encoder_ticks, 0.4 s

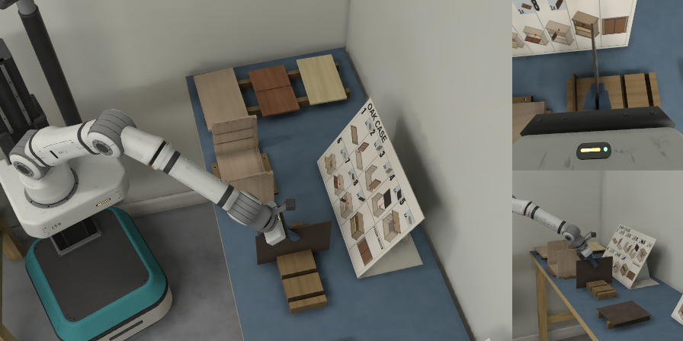R joints -34 48 69 33 39 -58, 656 497 128, 19 54 -82, 94 -33 0, 4. Torso joints 449. Base. Camera 1408 -20 1680, -52 28 -81, 53 85 -4
1659,2590,2830,2420,2492,1390,4,449,0,0,2048

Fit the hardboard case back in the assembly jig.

1656,2565,2813,2389,2524,1436,0,449,0,0,2048
